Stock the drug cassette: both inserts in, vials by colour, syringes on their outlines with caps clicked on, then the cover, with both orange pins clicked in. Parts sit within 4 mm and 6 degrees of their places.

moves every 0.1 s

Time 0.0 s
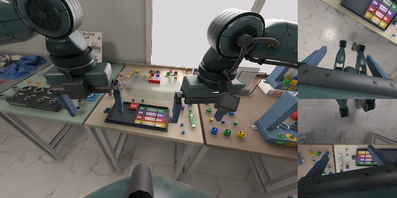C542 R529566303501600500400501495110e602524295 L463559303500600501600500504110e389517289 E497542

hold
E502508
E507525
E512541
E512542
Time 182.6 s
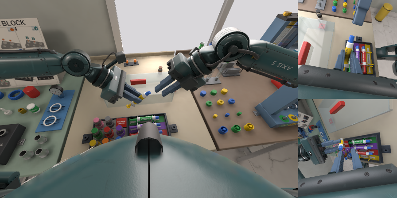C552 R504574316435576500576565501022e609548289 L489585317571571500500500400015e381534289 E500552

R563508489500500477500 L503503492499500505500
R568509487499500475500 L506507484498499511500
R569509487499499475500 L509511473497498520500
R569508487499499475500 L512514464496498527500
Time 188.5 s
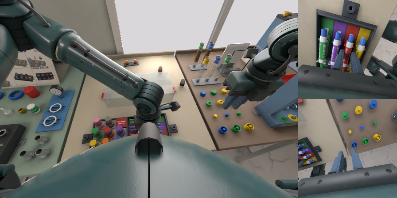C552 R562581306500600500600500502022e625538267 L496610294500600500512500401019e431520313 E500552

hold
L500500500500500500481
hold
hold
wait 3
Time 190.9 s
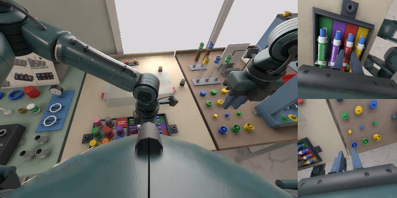C552 R562581306500600500600500502022e625538267 L496608294502599486511485402020e427523313 E500552

L501488496497500500500
L502490490494500500500
L502493485491500499500
L502496482490500499500
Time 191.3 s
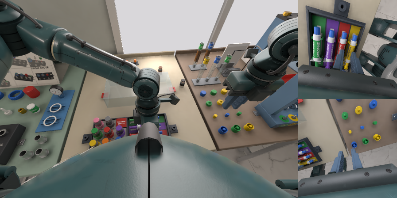C552 R562581306500600500600500502022e625538267 L496605290503597476511476404020e425523313 E500552

L501499487
L501500495498500500500
hold
hold
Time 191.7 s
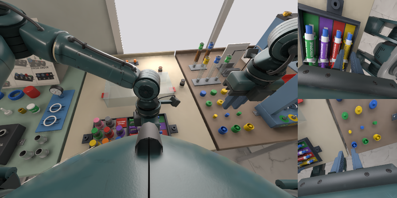C552 R562581306500600500600500502022e625538267 L497605287503596473511473404020e425525313 E500552

L500504500
L500507499
L500508498
L500508498
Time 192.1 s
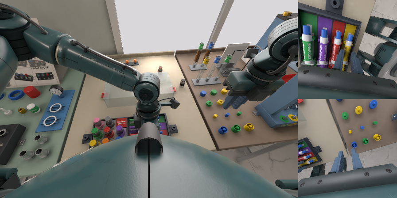C552 R562581306500600500600500502022e625538267 L497607287503596473511472405020e426526313 E500552

L500508498
L500507498
hold
hold
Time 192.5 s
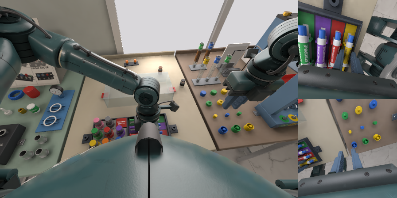C552 R562581306500600500600500502022e625538267 L497609286503596473511472405020e426528314 E500552

hold
L500500500500500499481
Le500496500
hold
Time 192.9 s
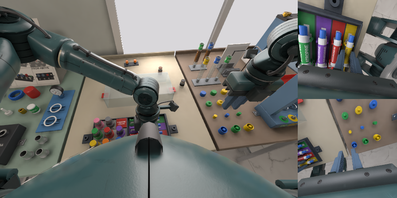C552 R562581306500600499600500502022e625538267 L497610286504596473511472405016e426528314 E500552

hold
hold
hold
L501497499501500501500
L501495500503500501500
